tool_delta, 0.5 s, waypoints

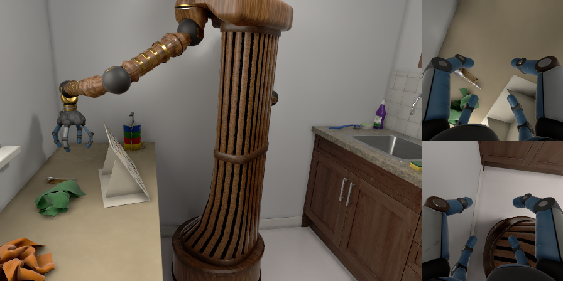R 259 795 1931, 54 83 15, -33 38 -86, 126, tips 0 -73 179, 73 0 179, 0 73 179, -73 0 179. L -677 498 1425, 1 100 -1, -4 2 100, 118, tips 0 69 179, 69 0 179, 0 -69 179, -68 0 179. Base. Camera 1447, 1 30 95, 100 -5 0

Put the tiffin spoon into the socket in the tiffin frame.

R500500500500500500499i500500500m500500500r500500500 L519402533500497432501t500500500i500500500m500500500r500500500 B500500500
